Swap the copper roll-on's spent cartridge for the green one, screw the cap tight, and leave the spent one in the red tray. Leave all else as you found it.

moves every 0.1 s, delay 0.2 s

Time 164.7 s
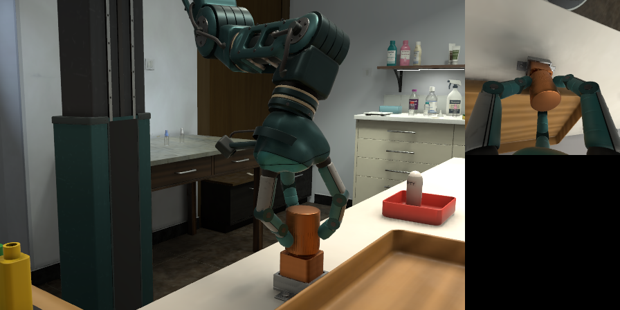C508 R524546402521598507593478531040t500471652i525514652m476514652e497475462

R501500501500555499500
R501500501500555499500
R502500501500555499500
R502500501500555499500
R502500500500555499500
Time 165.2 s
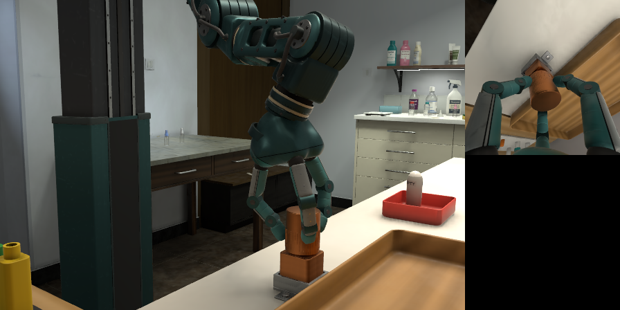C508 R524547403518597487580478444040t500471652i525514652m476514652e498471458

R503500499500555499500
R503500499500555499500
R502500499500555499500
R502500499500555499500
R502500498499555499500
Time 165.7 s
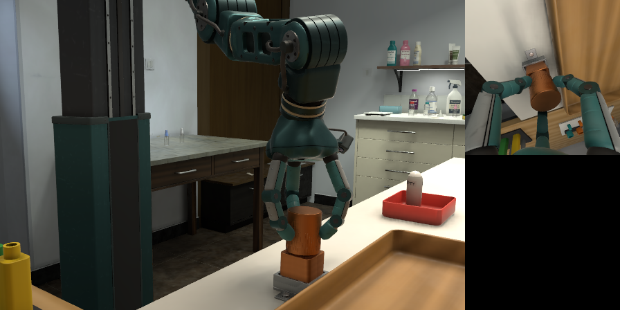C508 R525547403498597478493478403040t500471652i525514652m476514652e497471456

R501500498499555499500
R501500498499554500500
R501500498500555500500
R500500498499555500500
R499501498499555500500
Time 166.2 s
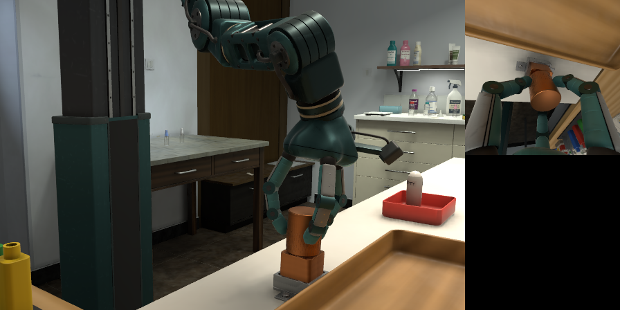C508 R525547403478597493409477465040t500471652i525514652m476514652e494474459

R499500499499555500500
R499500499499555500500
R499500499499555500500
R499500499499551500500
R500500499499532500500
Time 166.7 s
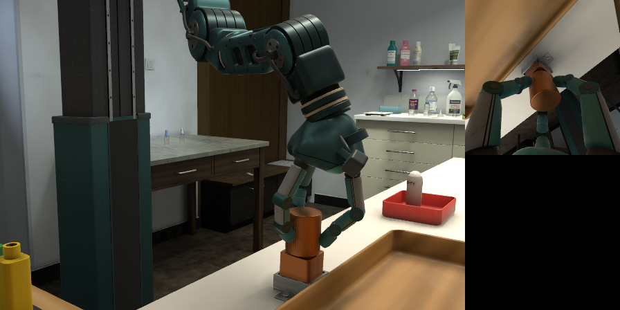C508 R525547402482597514424477560040t500471652i525514652m476514652e493478463

R500500500t500516493i479490490m520488490
Ri479490490m520488490
Ri479490490m520488490
R500500500500500500500t500512495i484492493m516491493
R500500500500501500500t500504499i494497498m506497498
Rt500499500i501500500m499500500
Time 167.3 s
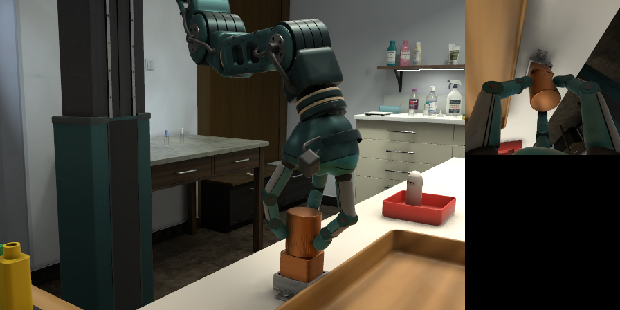C508 R525547402485598517436478574040t500471652i525514652m476514652e493479464

R500500500500501500500t500499500
R500500500500498500500t500498500i501501500m499501500
R500500501500481500500t500498500i502501500m499501500
R501500501500462501500t500497500i502501500m498501500
R501500501500453501500t500499500i502501500
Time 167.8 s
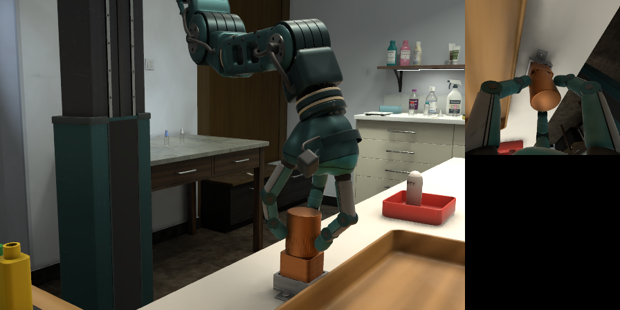C508 R525547402485598516433478571045t500468652i527515652m474515652e493479464

R501500501501451500500
R500500501501451499500
R500500501500451499500t500499500m498501500
R500500501500451500500
R499500502500451500500i501500500
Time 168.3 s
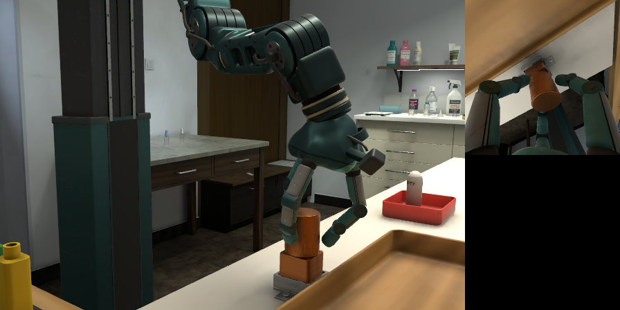C508 R525547403477597499403477494049t500467652i529517652m472516652e493477461

R499500502500451500500
R499500501500452500500
R499499500501452500500
R499500500501451501500t500502500i498499500m502499500
R499499500500451501500t500504500i496498500m504498500
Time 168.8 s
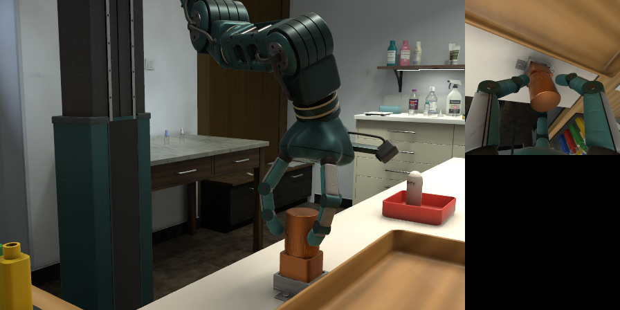C508 R525547403488597481446477419052t500466652i530517652m470517652e495473458

R499500501500455500500
R500500500500473500500t500504500i496498500m504498500
Rt500499500i496498500m504498500
Ri496498500m501500500
R500500500500501500500t500505499i494497498m506497498
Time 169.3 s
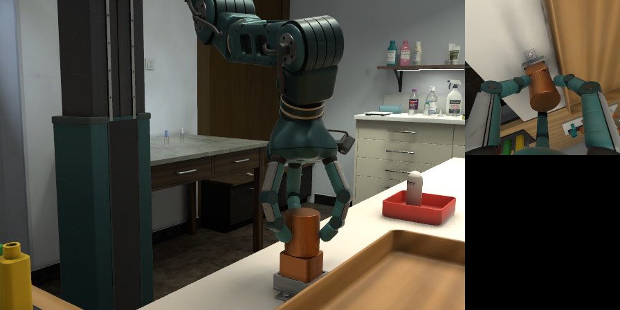C508 R525547403503597478511477403044t500469652i526515652m474515653e497471456

Rt500514496i485491493m516491493
R500500500500501500500t500522492i476486487m526485487
Rt500522491i474485485m527485485
hold
R500499500500504500500
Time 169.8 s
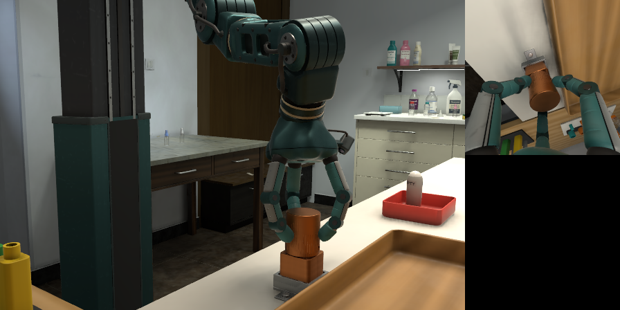C508 R525547403502597478510478403040t500470652i524514652m476514652e497471456

R501500499500523500500m525486486
R502500499499543500500m525486486
R502500499499553500500
R501500499500555500500
R501500499500555499500
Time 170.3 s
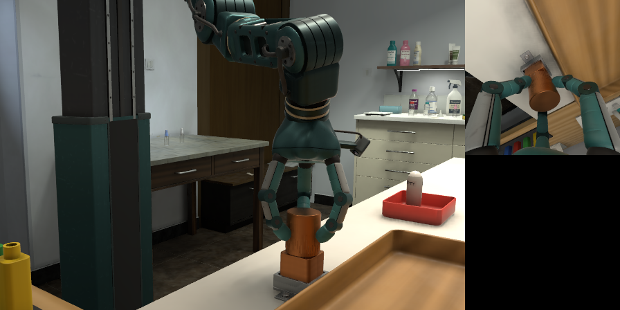C508 R525547403490597480459477412040t500470652i523514652m476514652e496472457

R501500499499553499500
R500500499499542500500
R500500499500531500500
R500499499500526500500
R500499499499524500500
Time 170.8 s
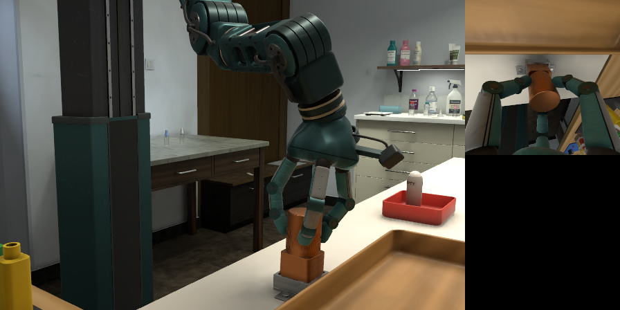C508 R525547403479597493408477468040t500470652i523513652m476514652e494475460

R500500499499518500500i476486487m526486486
R501500500499512500500
R500500501500497500500i478488488m527485486
hold
Ri478488488m528485485
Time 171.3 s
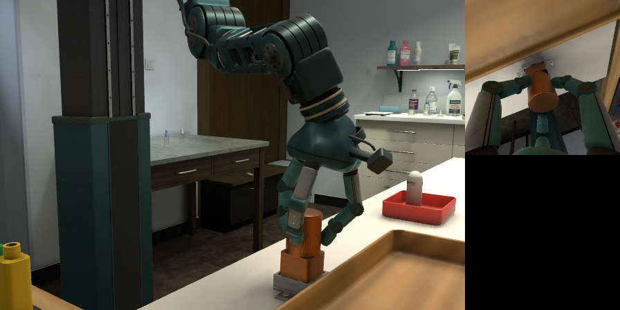C508 R525547402479598499403478493039t500470652i522513651m475515652e493476461

hold
hold
Rt500513495i486493494m517490492
R500500500499501501500t500502499i497499499m503498499
R500500500499502501500t500499500i501500500m499500500
R500497501t500499500i501501500m499501500
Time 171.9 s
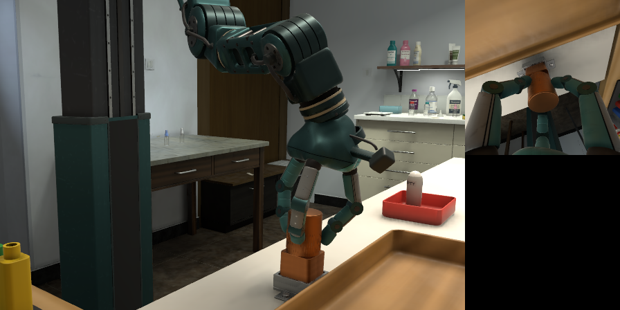C508 R525547402478598498403478492041t500470652i522513651m474515652e493477461

R500483501500500500500t500498500i501501500m499501500
R500466500500498500500t500498500i502501500m498501500
R499459501t500493500i509505500m494504500
R498459505t500488500i514508500m489506499
R493458514t500486500i515509501m487507500
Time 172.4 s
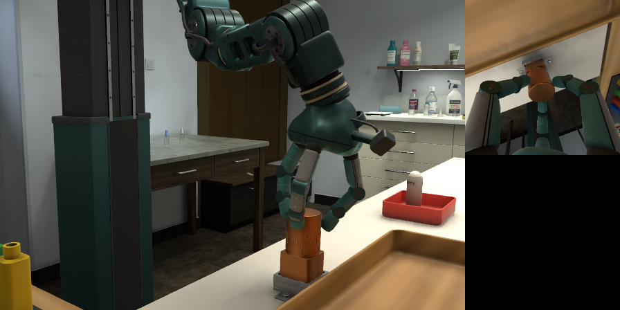C508 R525535403478598497403478491049t500465652i526515652m470517653e493478462

R490460521t500491500m491505500
R492475516
hold
Ri501501500
hold
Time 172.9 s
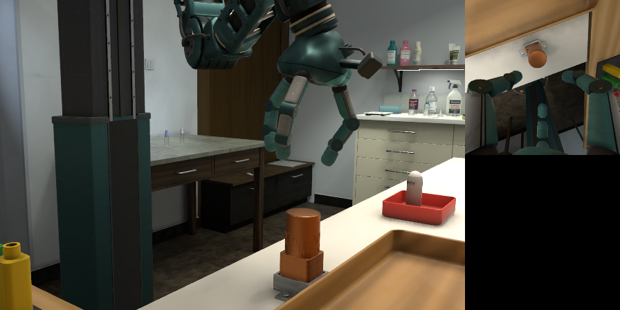C508 R522519409478598497403478491078t500452652i541524652m459524653e491481466

R500500499
hold
hold
hold
hold
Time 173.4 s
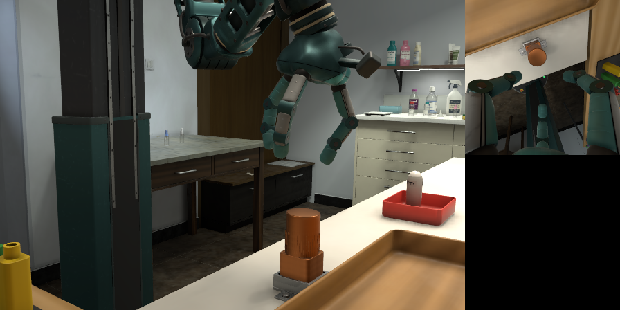C508 R522520409478597498403478491079t500452652i541524652m459524653e491481466

hold
hold
hold
hold
hold
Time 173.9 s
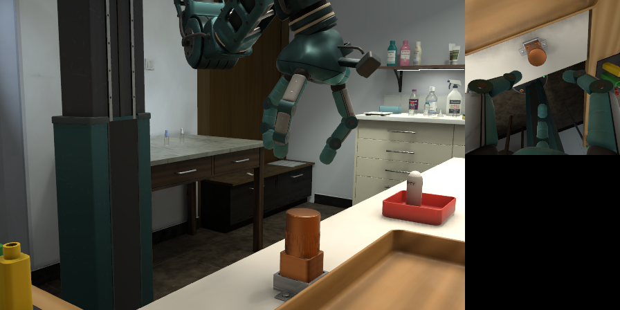C508 R522520409478597498403478491079t500452652i541524652m458524653e491481466

hold
hold
hold
hold
hold
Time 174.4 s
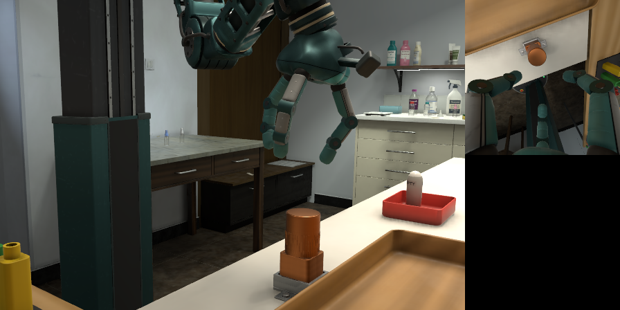C508 R522520409478597498403478491079t500452652i541524652m458524653e491481466

done
